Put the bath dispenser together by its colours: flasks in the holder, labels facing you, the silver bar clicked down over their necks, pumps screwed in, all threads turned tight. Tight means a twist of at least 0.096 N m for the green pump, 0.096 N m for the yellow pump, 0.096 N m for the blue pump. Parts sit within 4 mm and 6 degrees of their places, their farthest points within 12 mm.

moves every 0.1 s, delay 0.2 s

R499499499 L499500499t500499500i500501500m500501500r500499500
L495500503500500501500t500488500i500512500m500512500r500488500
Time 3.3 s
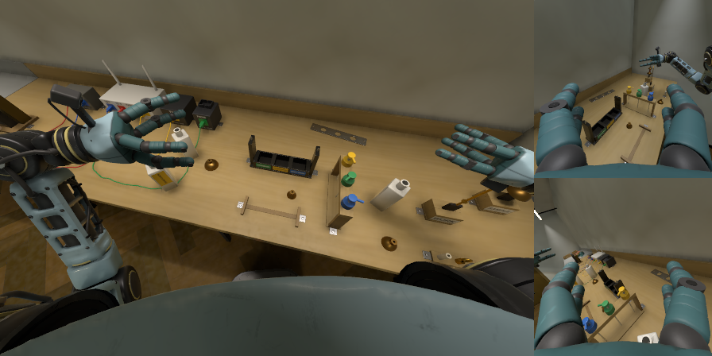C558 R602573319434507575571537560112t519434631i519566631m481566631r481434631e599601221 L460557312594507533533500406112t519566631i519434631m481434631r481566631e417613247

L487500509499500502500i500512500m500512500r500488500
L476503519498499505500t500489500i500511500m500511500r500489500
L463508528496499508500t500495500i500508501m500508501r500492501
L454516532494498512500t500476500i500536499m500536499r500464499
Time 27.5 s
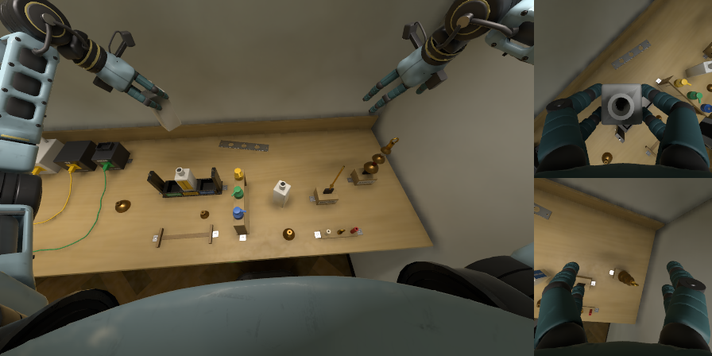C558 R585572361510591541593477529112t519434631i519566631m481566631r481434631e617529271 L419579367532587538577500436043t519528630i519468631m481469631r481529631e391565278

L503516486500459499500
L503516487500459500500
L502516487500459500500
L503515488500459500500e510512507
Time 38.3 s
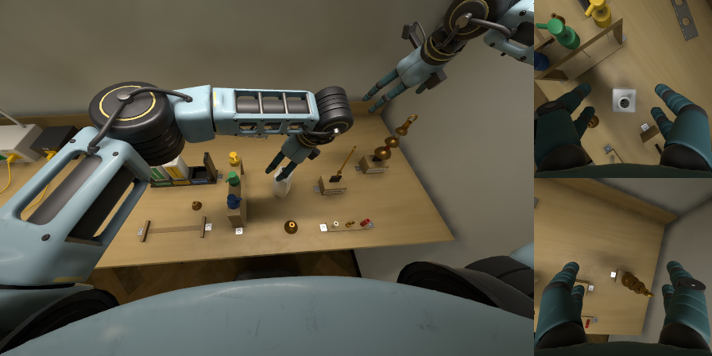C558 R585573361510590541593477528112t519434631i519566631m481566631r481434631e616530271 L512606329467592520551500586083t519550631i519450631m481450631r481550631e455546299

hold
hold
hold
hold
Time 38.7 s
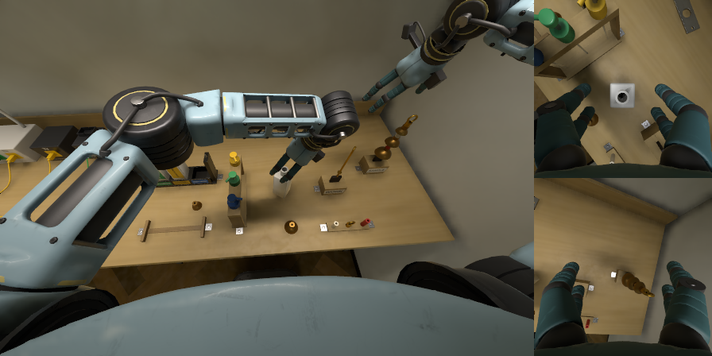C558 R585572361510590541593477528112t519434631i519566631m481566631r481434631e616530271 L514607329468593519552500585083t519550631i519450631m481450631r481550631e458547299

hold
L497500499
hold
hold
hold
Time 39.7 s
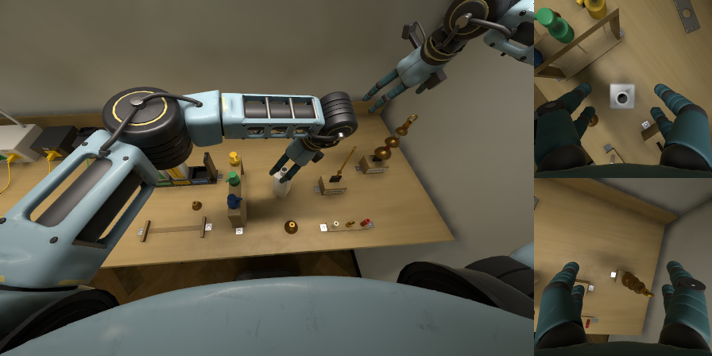C558 R585572361510591541593477528112t519434631i519566631m481566631r481434631e616530271 L513608329468593520552500585082t519549631i519451631m481451631r481549631e457547299

L499528498t500495500i500505500m500504500r500495500
L499528498t500495500i500505500m500504500r500495500
L499524498t500495500i500505500m500504500r500495500
L499519499t500495500i500505500m500504500r500495500
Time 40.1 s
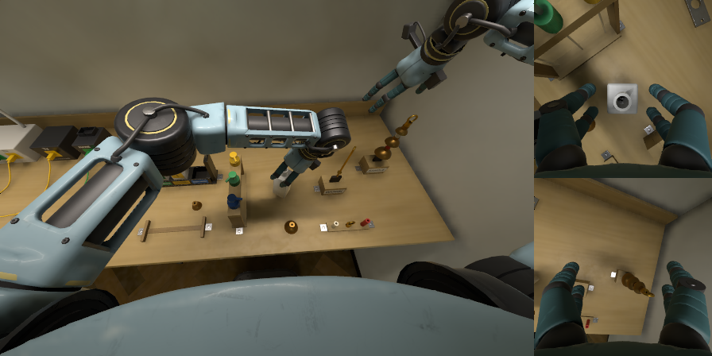C558 R585572361510591541593477528112t519434631i519566631m481566631r481434631e616530271 L513617329468593519552500585067t519541631i519457631m481456631r481542631e458551299

L499514499t500495500i500505500m500504500r500495500
L499509499t500495500i500505500m500505500r500495500
Lt500495500i500505500m500505500r500495500
L499502499t500495500i500505500m500505500r500495500
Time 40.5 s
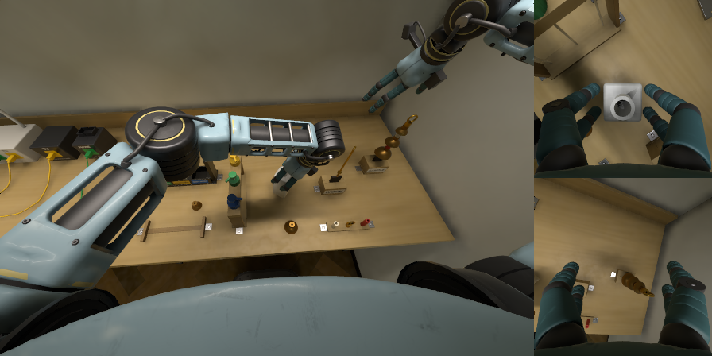C558 R585572361510590541593477528112t519434631i519566631m481566631r481434631e616530271 L513623329468593519552500585056t519535631i519463631m481460631r481537631e459555299

Lt500495500i500505500m500505500r500495500
Lt500495500i500505500m500505500r500495500
Lt500501500i500500499m500505500r500495500
L499498499t500499500i500501500m500501500r500499500
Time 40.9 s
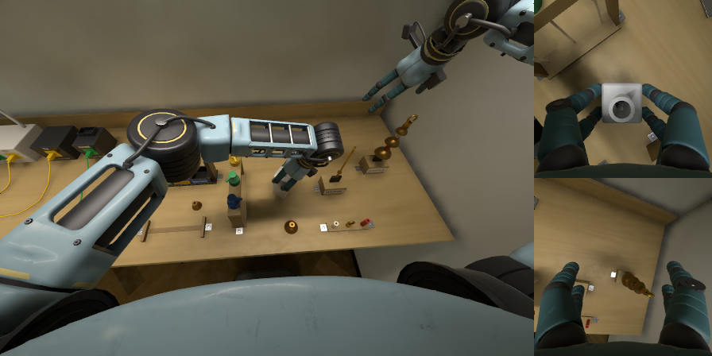C558 R585572361510590541593477528112t519434631i519566631m481566631r481434631e616530271 L513624329468593520552500585047t519530631i519467631m481466631r481531631e459556298

L499492499t500492499i500513498m500512498r500489498
L499483499500501500500t500484496i500524494m500523494r500478494
L498468498500504500500t500479493i500532490m500531490r500469489
L496454498500510500500
L490441499500519500500r500471490
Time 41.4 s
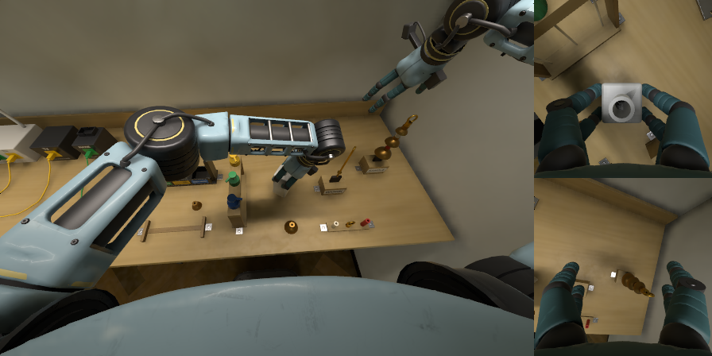C558 R585573361510591541593477528112t519434631i519566631m481566631r481434631e616530271 L513621329468593520553500585044t519529631i519468631m481468631r481529631e459554298

L483434501500528500500t500481494
L473435503500534500500
L466439504500538500500
L459447506500541500500
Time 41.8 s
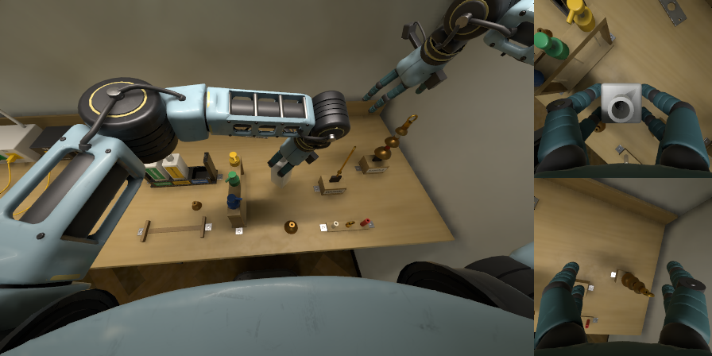C558 R585573361509591541593477528112t519434631i519566631m481566631r481434631e616530271 L510602329474593527570500571043t519528630i519468631m481468631r481528631e452545300

L456454506500542501500
L453462507500542501500
L451468507500541501500
L449473508499541501500
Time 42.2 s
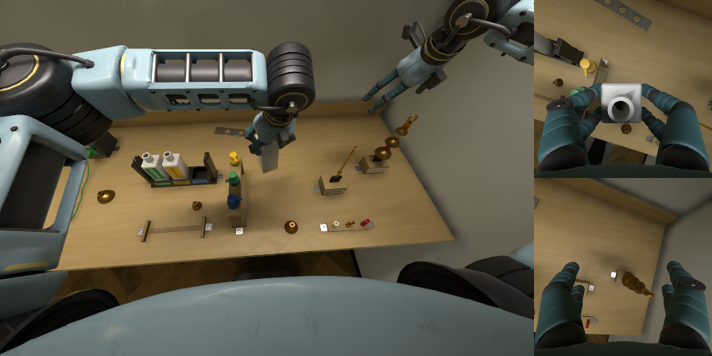C558 R585572361509591541593477529112t519434631i519566631m481566631r481434631e616530271 L498585332489593536595499532043t519528630i519468631m481468631r481528631e432535299

L448476508500541501500
L447481508500541501500
L447484509500542500500
L446487509500542500500
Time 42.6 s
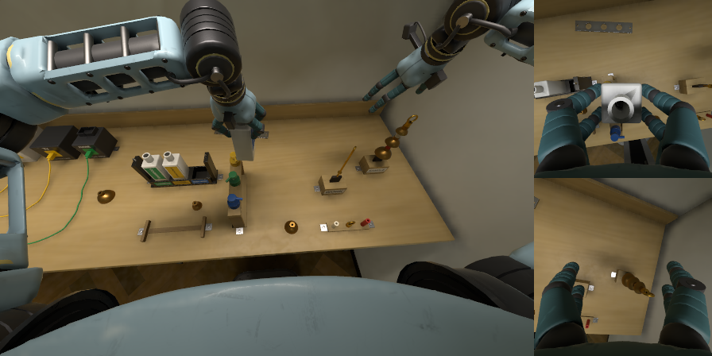C558 R585572361509591541593477529112t519434631i519566631m481566631r481434631e616530271 L482576335506593537599500485043t519528630i519468631m481468631r481528631e409534292

L446490510500542500500
L445494510500541501500
L445497510500541501500
L444502510500542501500
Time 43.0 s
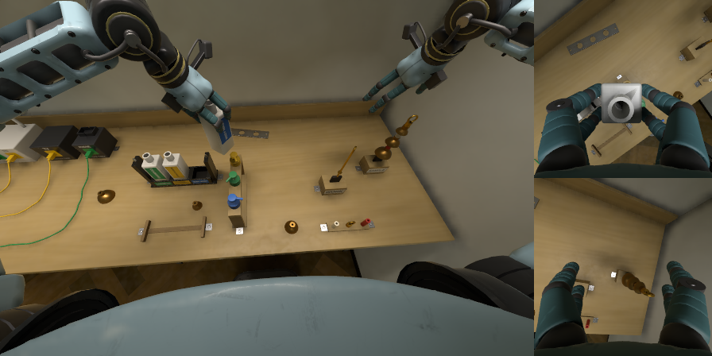C558 R585572361509590541593477529112t519434631i519566631m481566631r481434631e617530271 L465572338523593530581499441043t519528630i519468631m481468631r481528631e393539281

L444506510500542500500
L447513510500541500500
L453518509501538500500
L465522506501532500500
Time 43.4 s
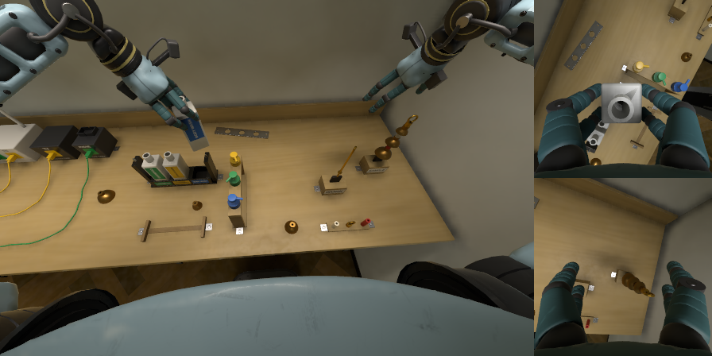C558 R585572361510590541593477528112t519434631i519566631m481566631r481434631e617530271 L447573342534593516544499410043t519528630i519468631m481468631r481528631e386544274

L478522503501524501500
L490516500500514501500
hold
hold
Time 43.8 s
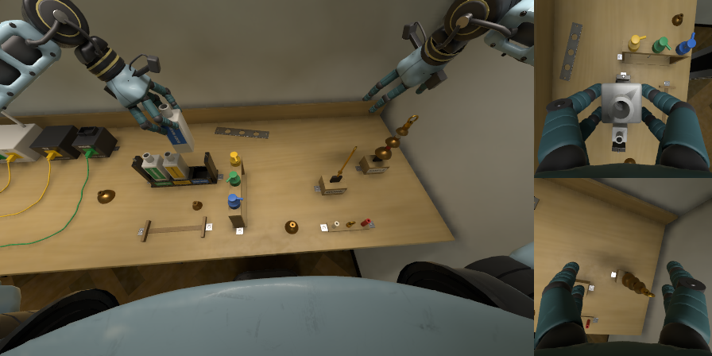C558 R585572361510590541593477528112t519434631i519566631m481566631r481434631e617530271 L436580344538592504511500401043t519528630i519468631m481468631r481528631e385548273

hold
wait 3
L501499499
hold
hold
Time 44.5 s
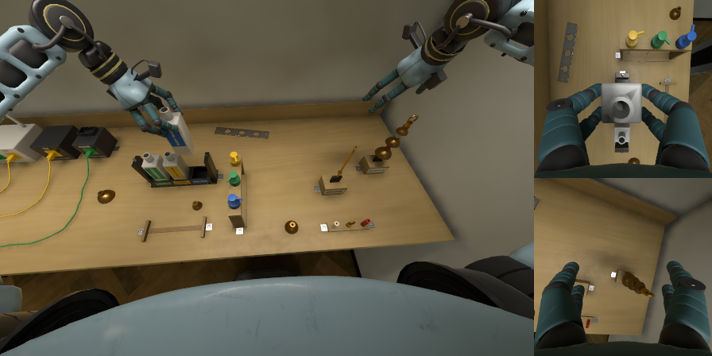C558 R585572361510590541593477528112t519434631i519566631m481566631r481434631e617530271 L435581344537593503508500400043t519528630i519468631m481468631r481528631e385548274

hold
L500509499501501499500
L500520499501502499500
L499537498
L499549498e497515495
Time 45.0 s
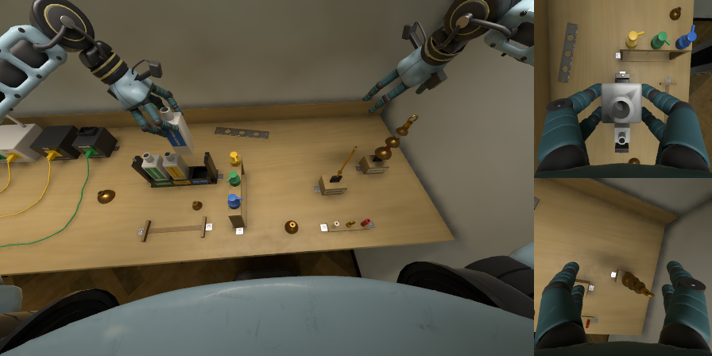C558 R585572361510590541593477528112t519434631i519566631m481566631r481434631e617530271 L436582344537593503507500400043t519528630i519468631m481468631r481528631e385549274

L500558498e497517494
L500559499501500500500e499516497
L500551498
L500540499
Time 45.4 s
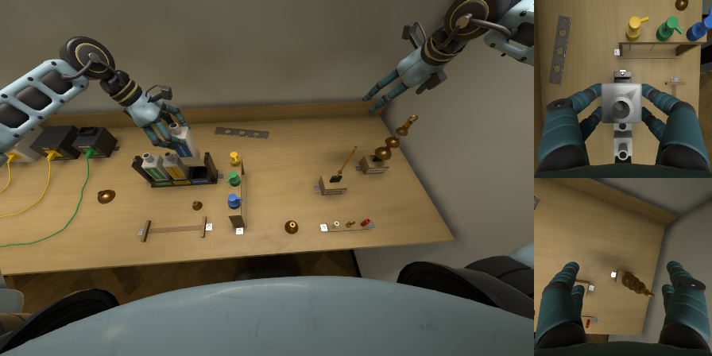C558 R585573361510590541593477528112t519434631i519566631m481566631r481434631e617530271 L436596344538592503506500400043t519528630i519468631m481468631r481528631e384553272

L500529498
L500522499
L500519499
L500520499
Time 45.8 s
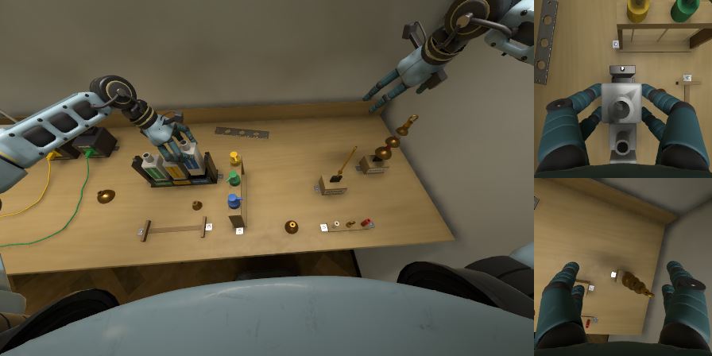C558 R585572361510590541593477528112t519434631i519566631m481566631r481434631e617530271 L436612344538592503506501400043t519528630i519468631m481468631r481528631e384558272

L500522499
L500521499
L500515499
hold
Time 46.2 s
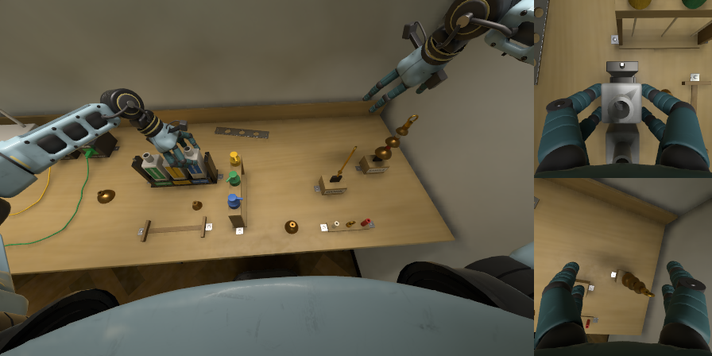C558 R585572361510590541593477528112t519434631i519566631m481566631r481434631e617530271 L436618344538592503506501400043t519528630i519468631m481468631r481528631e385560272

hold
hold
L500501499t500491498i500516496m500516496r500485496
Lt500501500i500501500m500501500r500501500
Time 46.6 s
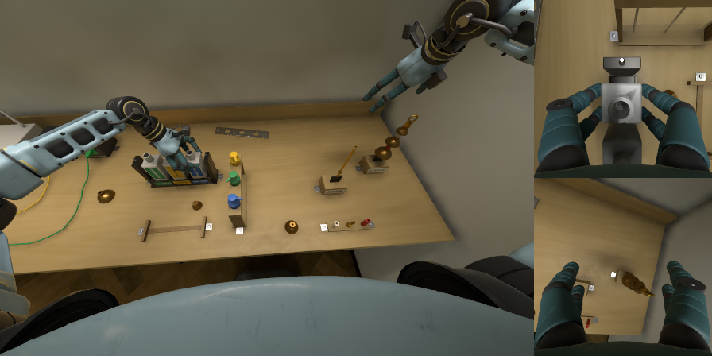C558 R585572361510590542593477528112t519434631i519566631m481566631r481434631e617530272 L436622344538592503506501400043t519528630i519468631m481468631r481528631e385561272

L500500499t500502500i500498500m500498500r500502500
L500497499t500504500i500496500m500496500r500504500
L500488498t500511500i500490500m500490500r500511500
L500476499t500512500i500490500m500490500r500511500
L500459498501500501500t500508501i500495500m500495500r500508500
L500446499503499503500r500503500
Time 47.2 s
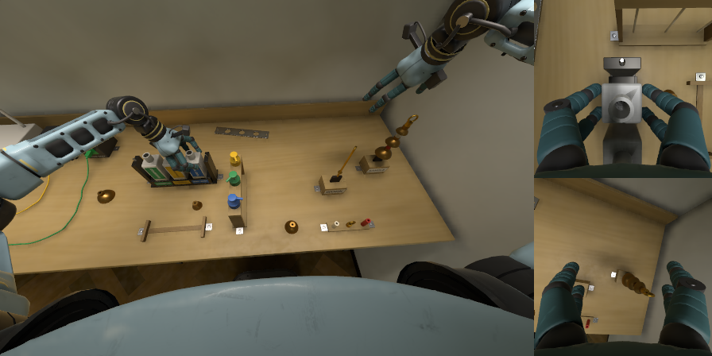C558 R585572361510591541593477528112t519434631i519566631m481566631r481434631e617530271 L436621344538592503506501400054t519534631i519463631m481464631r481534631e385561272

L501442498511498511500i500501500
L501446497519496519500t500499500
L502452496524495525500
L502458496525494525500
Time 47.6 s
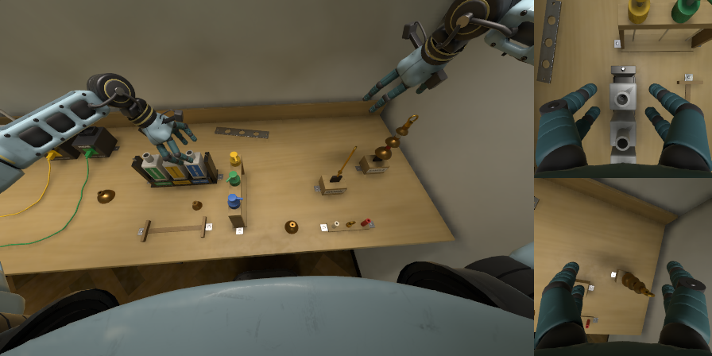C558 R585572361510590541593477528112t519434631i519566631m481566631r481434631e617530271 L436606344534594507507505400067t519542631i519458631m481458631r481541631e383556270

L502467497522495521500
L502476498517497516500e500489500
L501486499510498509500e501491501
hold
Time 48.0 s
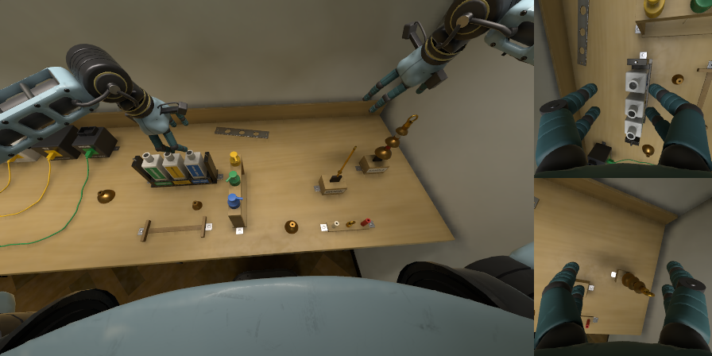C558 R585572361510590541593477528112t519434631i519566631m481566631r481434631e616530272 L435592343507594534507534406066t519541631i519458631m481458631r481541631e381550268

hold
hold
hold
hold
